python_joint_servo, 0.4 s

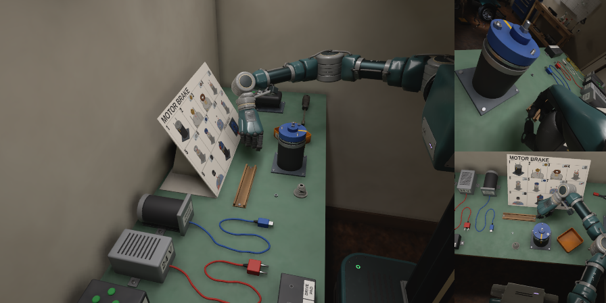R joints 82 28 -86 63 123 -82 -84, 581 -45 47, -3 5 -100, -42 91 6, 0, tips 18 34 107, 19 55 108, 7 44 64, -10 41 58, -22 41 52. Torso joints 615. Base. Camera 422 813 682, 24 -77 -59, -96 -26 -4
arm.servo_j([1.435, 0.484, -1.495, 1.093, 2.154, -1.433, -1.463])
arm.gripper.move(0.000)
arm.move_thumb(0.018, 0.034, 0.107)
arm.move_index(0.019, 0.055, 0.108)
arm.move_middle(0.007, 0.044, 0.064)
arm.move_ring(-0.010, 0.041, 0.058)
arm.move_little(-0.022, 0.041, 0.052)
torso.move(0.615)
base.move(0.000, 0.000, 0.000)

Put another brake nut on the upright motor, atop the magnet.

arm.servo_j([1.549, 0.524, -1.439, 1.230, 2.186, -1.557, -1.363])
arm.move_thumb(0.018, 0.037, 0.104)
arm.move_index(0.019, 0.051, 0.106)
arm.move_little(-0.021, 0.040, 0.053)
torso.move(0.619)
